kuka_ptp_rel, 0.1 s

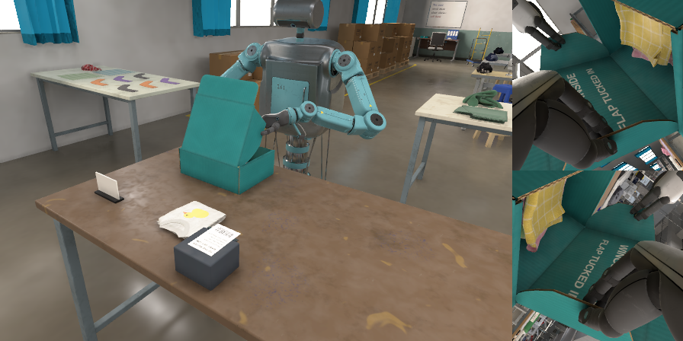R joints 36 42 -46 119 4 -32 -38, 574 -132 997, 98 -11 -19, 11 99 0, 0, tips 15 32 124, 20 47 123, 4 46 125. L joints 35 40 -44 118 7 -31 -42, 576 129 997, 98 9 -18, -10 100 0, 0, tips 15 -31 124, 20 -44 123, 5 -45 124. Torso joints 300. Base. Camera 1583 795 1395, -76 -51 -42, -57 82 3

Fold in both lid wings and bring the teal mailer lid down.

R: PTP_REL {A1 0.20, A2 -0.38, A3 -0.15, A4 -0.21, A5 -0.04, A6 -0.18, A7 -0.10}
L: PTP_REL {A1 0.19, A2 -0.56, A3 -0.19, A4 -0.24, A5 -0.20, A6 -0.27, A7 -0.10}
L: SET_thumb({thumb_x 1.4, thumb_y -1.0, thumb_z 0.8})
